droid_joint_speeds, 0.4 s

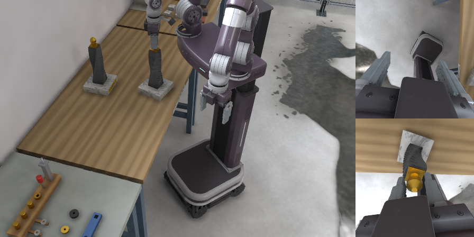R joints 7 -11 17 145 0 29 28, 241 -210 292, 0 0 -100, -58 -81 0, 39. L joints 35 5 10 124 0 41 -18, 302 358 322, 1 0 -100, 29 -96 0, 94. Torso joints 852. Base. Camera 928 1070 1224, -39 -59 -71, -85 53 2

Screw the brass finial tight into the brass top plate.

[-0.03, -0.01, 0.01, -0.01, -0.03, 0.01, -2.19, 0.58, 0.00, 0.00, 0.00, 0.00, 0.00, 0.00, 0.00, 0.00, 0.000, 0.000, 0.000, 0.000]
